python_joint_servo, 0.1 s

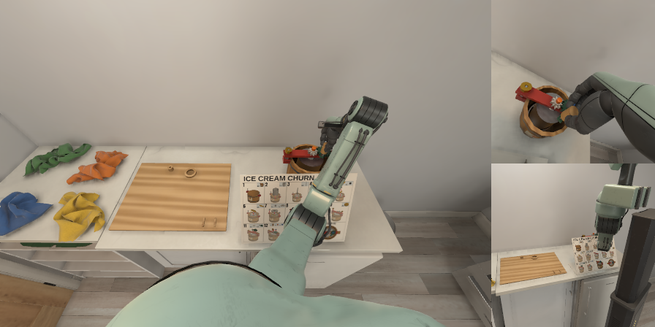R joints 62 46 96 16 -106 -17, 454 -553 285, 0 -2 -100, 81 -58 1, 15, tips 19 38 148, 31 71 149, 7 72 150, -13 52 67. Torso joints 723. Base. Head -25 49. Camera 101 -34 791, 60 -28 -75, -43 -90 0
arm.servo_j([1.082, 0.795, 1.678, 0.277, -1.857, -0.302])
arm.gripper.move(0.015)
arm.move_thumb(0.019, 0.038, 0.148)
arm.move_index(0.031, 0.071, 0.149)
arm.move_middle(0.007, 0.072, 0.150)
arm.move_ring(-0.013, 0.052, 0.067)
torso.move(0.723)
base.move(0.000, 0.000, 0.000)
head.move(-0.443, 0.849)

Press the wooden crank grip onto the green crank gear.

arm.servo_j([1.082, 0.774, 1.679, 0.275, -1.836, -0.308])
arm.gripper.move(0.001)
arm.move_thumb(0.019, 0.054, 0.143)
arm.move_index(0.029, 0.063, 0.147)
arm.move_middle(0.007, 0.064, 0.146)
head.move(-0.442, 0.849)
